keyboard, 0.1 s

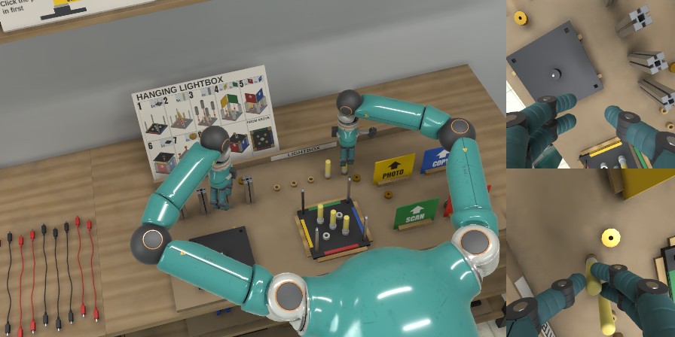R 171 1457 1216, 0 100 0, -3 0 -100, 8, tips 0 -13 146, 12 8 147, -12 16 147. L -180 1342 999, 0 100 0, 29 0 96, 28, tips 0 23 145, 12 -22 147, -12 -22 147. Base. Camera 1549, -6 77 63, 100 8 0

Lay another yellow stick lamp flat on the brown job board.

R> a1 r12 s5 q1 x6 thumb 0 6 -2 index 0 -3 -2 middle 0 -3 -1
